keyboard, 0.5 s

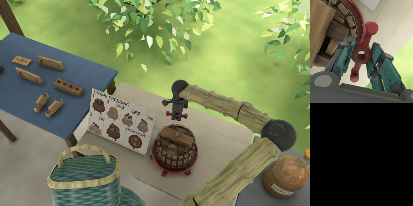R 122 1193 788, -1 100 2, 17 -2 99, 33. Base. Camera 2207, 0 81 59, 100 0 0

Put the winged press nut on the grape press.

> a1 r44 s102 x10
